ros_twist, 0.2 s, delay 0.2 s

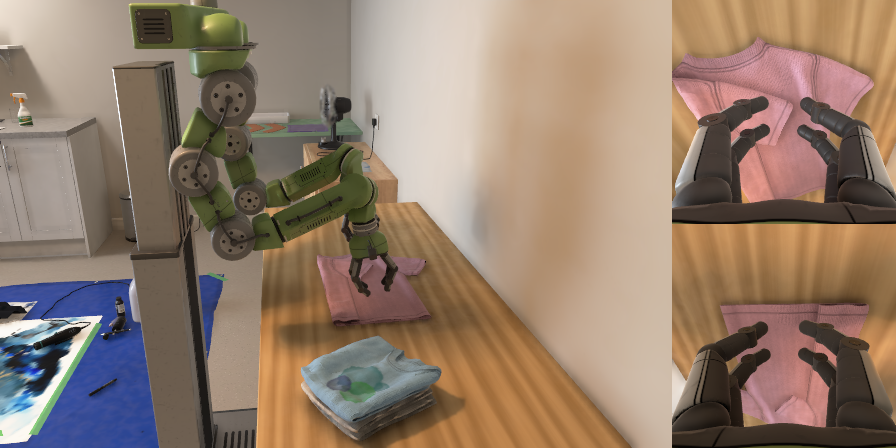R 412 -158 94, 18 0 -98, -98 1 -18, 34, tips 18 -25 146, 18 25 147, -18 25 147, -18 -25 147. L 436 170 96, 19 -1 -98, 96 -19 19, 34, tips 19 25 147, 18 -25 147, -18 -25 146, -18 25 147. Base. Camera 168 -1335 688, 11 93 -34, 99 -12 -1

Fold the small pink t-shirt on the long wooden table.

right_twist: {linear: {x: 0.111, y: 0.002, z: -0.019}, angular: {x: 0.00, y: 0.18, z: 0.00}}
right_gripper: {position: 0.034}
right_thumb: {thumb_x: 0.000, thumb_y: 0.000, thumb_z: 0.000}
right_index: {index_x: 0.000, index_y: 0.000, index_z: 0.000}
right_middle: {middle_x: 0.000, middle_y: 0.000, middle_z: 0.000}
right_ring: {ring_x: 0.000, ring_y: 0.000, ring_z: 0.000}
left_twist: {linear: {x: 0.138, y: -0.040, z: -0.009}, angular: {x: 0.05, y: 0.16, z: -0.25}}
left_gripper: {position: 0.035}
left_thumb: {thumb_x: 0.000, thumb_y: 0.000, thumb_z: 0.000}
left_index: {index_x: 0.000, index_y: 0.000, index_z: 0.000}
left_middle: {middle_x: 0.000, middle_y: 0.000, middle_z: 0.000}
left_ring: {ring_x: 0.000, ring_y: 0.000, ring_z: 0.000}
cmd_vel: {linear: {x: 0.000, y: 0.000}, angular: {z: 0.00}}
